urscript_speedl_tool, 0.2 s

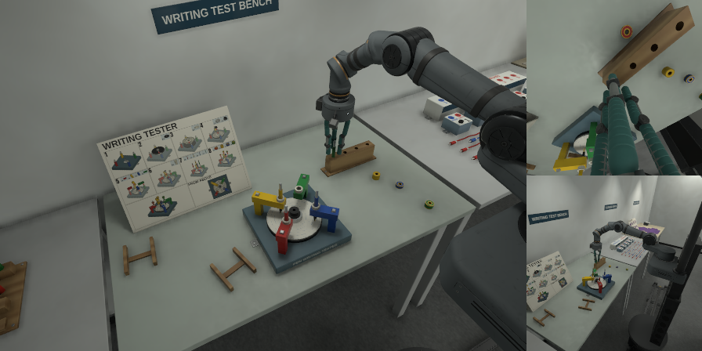R 203 685 898, 0 100 0, 91 0 42, 28. Base. Camera 786, -4 66 75, 100 7 0

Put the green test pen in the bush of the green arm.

speedl(in_tool([0.000, -0.001, -0.002, 0.00, 0.00, 0.00]), a=5)
rq_move(237)
set_base([0.000, 0.000, 0.00])
